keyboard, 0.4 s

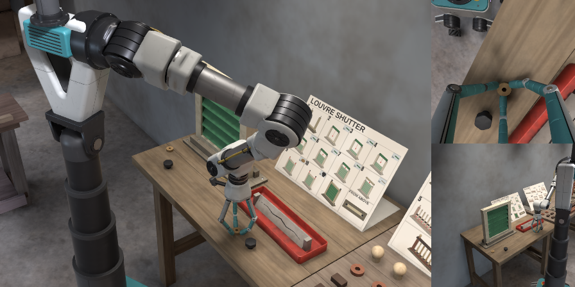R 71 1194 1267, 0 100 0, 82 0 57, 21, tips 0 -15 199, 16 9 199, -15 9 199. Base. Camera 1206, 0 56 83, 100 0 0

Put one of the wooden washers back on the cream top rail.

> d2 r39 w4 x15
